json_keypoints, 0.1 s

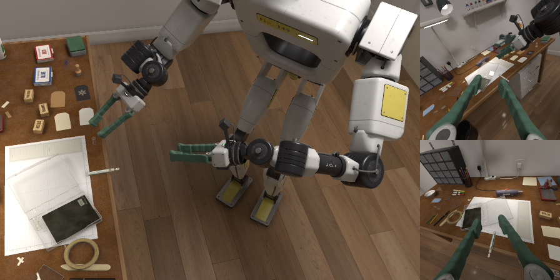R 651 -383 215, 78 -34 -52, -40 -92 -1, 42. L 648 -84 298, 27 -90 -35, -89 -9 -45, 42. Camera 1369 333 1386, -58 -26 -77, -50 86 9
{"right": {"points": [557.4, -342.1, 277.3, 663.8, -354.0, 214.9, 638.9, -411.1, 214.3]}, "left": {"points": [616.4, 23.7, 339.6, 620.5, -86.9, 283.6, 676.0, -81.4, 311.5]}}

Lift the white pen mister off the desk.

{"right": {"points": [560.1, -324.6, 276.5, 664.7, -343.9, 212.8, 635.9, -399.1, 212.6]}, "left": {"points": [629.1, 0.1, 340.4, 627.6, -109.9, 283.1, 683.6, -107.1, 310.3]}}
